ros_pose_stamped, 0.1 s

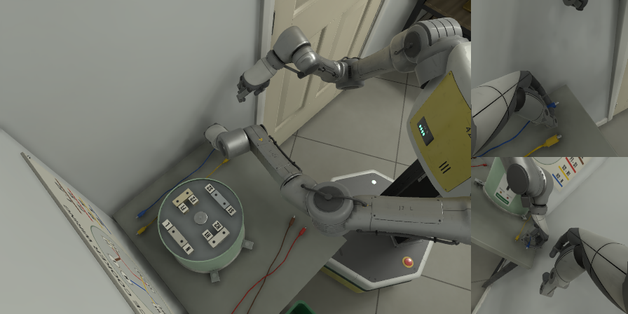R 514 -379 884, 21 -11 -97, 92 36 16, 22, tips 15 24 122, 17 77 124, 7 47 80, -11 44 71. L 628 -296 753, -11 -8 -99, -50 87 -2, 0, tips 18 -40 122, 19 -63 123, 7 -48 69, -11 -45 61. Base. Camera 682 291 1820, -7 -44 -90, -98 21 -2
right_pose: {position: {x: 0.5142, y: -0.3788, z: 0.8836}, orientation: {x: 0.566, y: 0.815, z: 0.015, w: 0.119}}
right_gripper: {position: 0.0222}
right_thumb: {thumb_x: 0.0152, thumb_y: 0.0235, thumb_z: 0.1222}
right_index: {index_x: 0.0174, index_y: 0.0770, index_z: 0.1238}
right_middle: {middle_x: 0.0066, middle_y: 0.0469, middle_z: 0.0800}
right_ring: {ring_x: -0.0107, ring_y: 0.0438, ring_z: 0.0714}
left_pose: {position: {x: 0.6283, y: -0.2964, z: 0.7534}, orientation: {x: 0.256, y: -0.964, z: 0.026, w: 0.061}}
left_gripper: {position: 0.0000}
left_thumb: {thumb_x: 0.0179, thumb_y: -0.0399, thumb_z: 0.1220}
left_index: {index_x: 0.0189, index_y: -0.0626, index_z: 0.1229}
left_middle: {middle_x: 0.0070, middle_y: -0.0478, middle_z: 0.0686}
left_ring: {ring_x: -0.0111, ring_y: -0.0453, ring_z: 0.0611}
base: {forward: 0.0000, left: 0.0000, turn_left: 0.000}

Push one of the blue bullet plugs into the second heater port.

right_pose: {position: {x: 0.5212, y: -0.3702, z: 0.8838}, orientation: {x: 0.539, y: 0.831, z: 0.019, w: 0.139}}
right_thumb: {thumb_x: 0.0146, thumb_y: 0.0236, thumb_z: 0.1216}
right_index: {index_x: 0.0175, index_y: 0.0771, index_z: 0.1238}
right_middle: {middle_x: 0.0066, middle_y: 0.0471, middle_z: 0.0798}
right_ring: {ring_x: -0.0108, ring_y: 0.0438, ring_z: 0.0715}
left_pose: {position: {x: 0.6340, y: -0.2857, z: 0.7882}, orientation: {x: 0.224, y: -0.974, z: 0.027, w: -0.010}}
left_thumb: {thumb_x: 0.0179, thumb_y: -0.0464, thumb_z: 0.1196}
left_index: {index_x: 0.0198, index_y: -0.0562, index_z: 0.1201}
left_middle: {middle_x: 0.0070, middle_y: -0.0479, middle_z: 0.0684}
left_ring: {ring_x: -0.0111, ring_y: -0.0465, ring_z: 0.0602}
base: {forward: 0.0001, left: -0.0001, turn_left: 0.000}
